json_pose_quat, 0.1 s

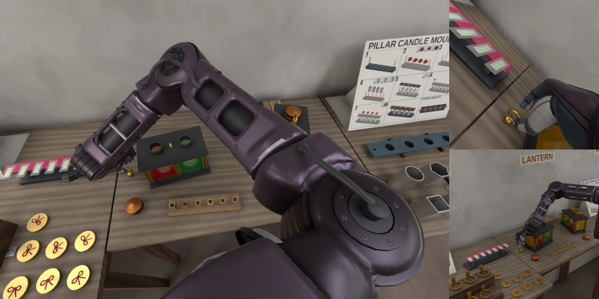R 533 -7 53, -1 0 -100, 90 -43 -1, 10, tips 13 24 104, 13 56 105, 5 36 62, -8 34 56, -18 33 51. Base. Head -40 55. Camera 107 -48 580, 44 -37 -82, -64 -77 0
{"arm": {"position": [0.533, -0.007, 0.053], "rotation": [0.003, -0.844, -0.536, 0.003], "gripper": 0.010, "thumb": [0.013, 0.024, 0.104], "index": [0.013, 0.056, 0.105], "middle": [0.005, 0.036, 0.062], "ring": [-0.008, 0.034, 0.056], "little": [-0.018, 0.033, 0.051]}, "base": [0.000, 0.000, 0.000], "head": [-0.699, 0.964]}

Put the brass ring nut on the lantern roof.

{"arm": {"position": [0.534, -0.007, 0.050], "rotation": [0.002, -0.844, -0.536, 0.002], "gripper": 0.005, "thumb": [0.013, 0.027, 0.104], "index": [0.013, 0.052, 0.105], "middle": [0.005, 0.036, 0.061]}}
